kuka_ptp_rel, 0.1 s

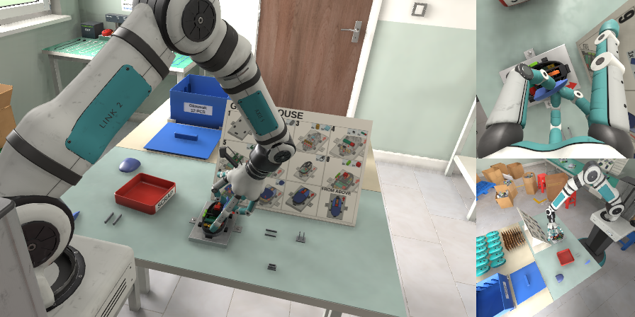R joints 33 41 101 35 52 18, 543 -179 51, 12 46 -88, 26 -87 -42, 13, tips 0 -14 132, 97 -32 142, 8 12 132, -8 12 133, -90 -32 144. Torso joints 686. Base. Camera -242 -345 659, 85 16 -50, 22 -97 7

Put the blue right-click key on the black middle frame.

PTP_REL {A1 -0.02, A2 0.18, A3 -0.04, A4 0.06, A5 -0.11, A6 -0.08}
GRIP(0.0)
